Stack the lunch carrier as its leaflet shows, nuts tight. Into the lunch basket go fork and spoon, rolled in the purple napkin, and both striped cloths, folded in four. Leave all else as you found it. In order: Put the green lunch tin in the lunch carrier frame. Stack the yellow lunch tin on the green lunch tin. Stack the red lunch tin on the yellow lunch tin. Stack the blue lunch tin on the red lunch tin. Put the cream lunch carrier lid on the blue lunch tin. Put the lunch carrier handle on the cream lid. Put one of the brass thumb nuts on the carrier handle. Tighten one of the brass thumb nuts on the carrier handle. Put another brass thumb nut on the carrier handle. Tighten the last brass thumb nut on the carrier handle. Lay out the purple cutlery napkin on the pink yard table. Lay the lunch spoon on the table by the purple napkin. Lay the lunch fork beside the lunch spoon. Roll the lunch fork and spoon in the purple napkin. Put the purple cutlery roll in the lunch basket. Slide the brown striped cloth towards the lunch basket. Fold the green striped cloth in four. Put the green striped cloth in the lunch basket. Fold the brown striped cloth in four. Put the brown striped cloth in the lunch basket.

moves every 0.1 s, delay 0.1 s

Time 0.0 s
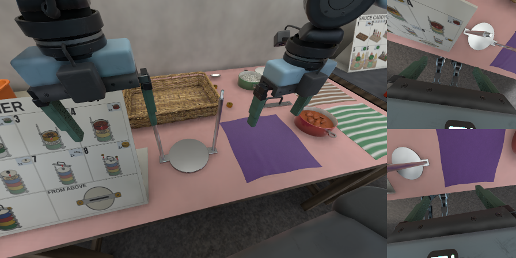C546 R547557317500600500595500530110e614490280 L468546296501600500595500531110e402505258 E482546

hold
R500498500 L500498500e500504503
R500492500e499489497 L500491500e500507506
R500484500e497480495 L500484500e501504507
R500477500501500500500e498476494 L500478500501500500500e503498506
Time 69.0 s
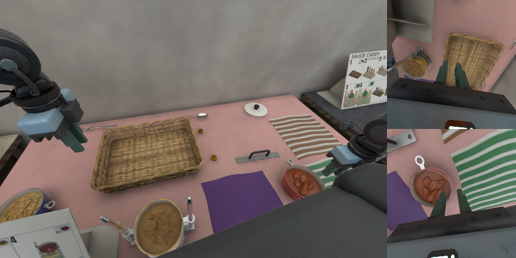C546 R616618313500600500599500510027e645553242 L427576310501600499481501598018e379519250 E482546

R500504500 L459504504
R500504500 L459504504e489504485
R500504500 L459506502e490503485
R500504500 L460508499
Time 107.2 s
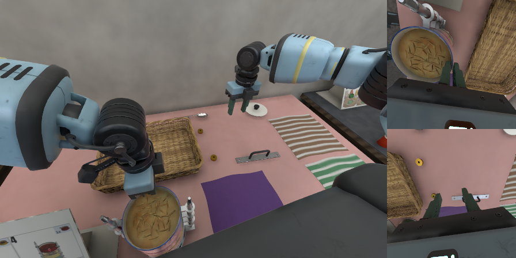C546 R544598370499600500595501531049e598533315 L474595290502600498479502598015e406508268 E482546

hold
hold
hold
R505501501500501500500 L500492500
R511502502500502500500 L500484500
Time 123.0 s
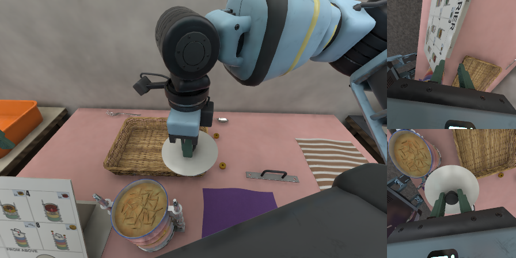C546 R497569304500600500512500599029e574516320 L407560293500600500494500600032e370512226 E482546

B488534501
B488532501
B489530501
B490526500
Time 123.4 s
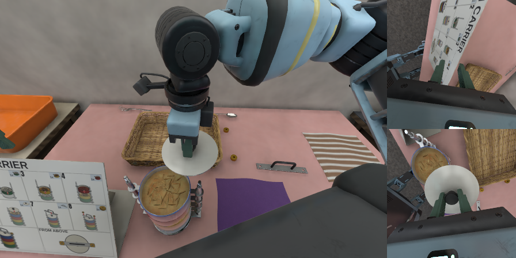C546 R497569304500600500512500599029e574516320 L407560293501600500494500600032e370512226 E482546

B492521500
B494516500
B496511501
hold
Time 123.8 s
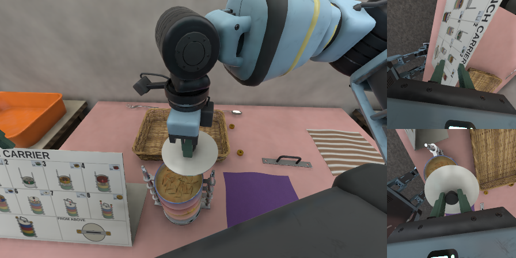C546 R497569304500600500512500599029e573516319 L407560293501600500494500600032e370512225 E482546

hold
hold
hold
hold
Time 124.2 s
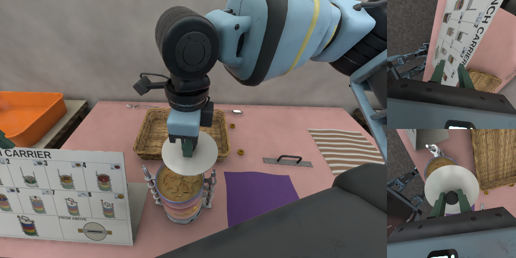C546 R497569304500600500512500599029e572516318 L407560293500600500494500600032e368512225 E482546

hold
hold
hold
R498501498
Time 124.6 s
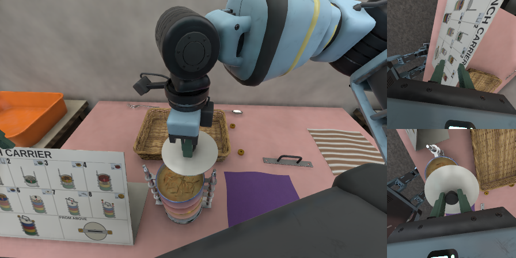C546 R497569304500600500512500599029e573516319 L407560293500600500494500600032e369512225 E482546

R495503495500499500500
R492506492500498500500
R491507490500498500500
R490508490500498500500
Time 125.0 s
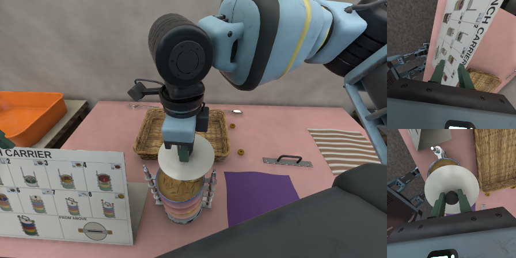C546 R494571301500600500510500599029e570517319 L407560293500600500494500600032e369512225 E482546

R489510490500497500500
R492513493
R496515496
R499517498
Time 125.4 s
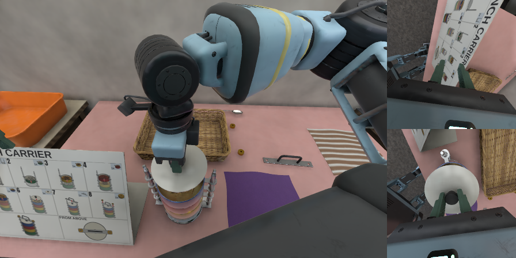C546 R491576297500600500508500600029e565518320 L407560293500600500494500600032e369512225 E482546

R500518499
R500516500
R500513500
R500510500e500503501
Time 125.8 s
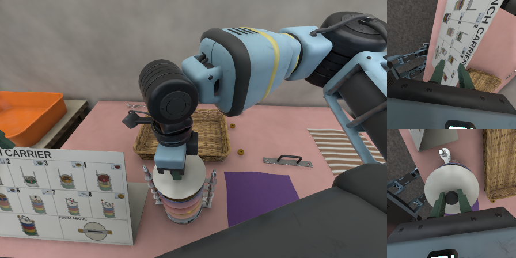C546 R490583297500600500507500600029e564523321 L407560293500600500494500600032e369512225 E482546

R500507500e499501500
R500503500
hold
hold
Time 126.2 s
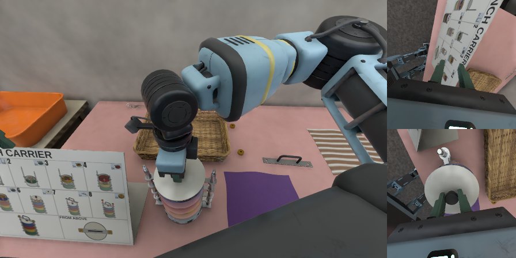C546 R490586297500600500507500600029e563524322 L407560293500600500494500600032e369512225 E482546

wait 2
R500501500
R499503500
R499503499
R500503499
